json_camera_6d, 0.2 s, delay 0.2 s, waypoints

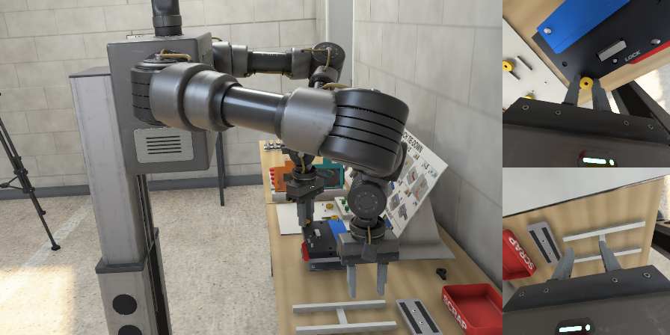R 234 248 920, 6 94 32, -100 7 -1, 46. L 155 149 1276, 6 95 32, -71 27 -65, 22. Base. Camera 637, -6 -95 -32
{"right": {"position": [0.234, 0.248, 0.920], "rotation": [0.033, 0.320, -0.947, -0.997, 0.072, -0.011], "gripper": 0.046}, "left": {"position": [0.155, 0.149, 1.276], "rotation": [0.704, 0.187, -0.685, -0.707, 0.268, -0.654], "gripper": 0.022}, "base": [0.000, 0.000, 0.000]}

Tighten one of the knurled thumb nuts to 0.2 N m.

{"right": {"position": [0.235, 0.247, 0.920], "rotation": [0.034, 0.320, -0.947, -0.997, 0.072, -0.011], "gripper": 0.046}, "left": {"position": [0.155, 0.148, 1.276], "rotation": [0.282, 0.291, -0.914, -0.957, 0.147, -0.248], "gripper": 0.000}, "base": [0.000, 0.000, 0.001]}
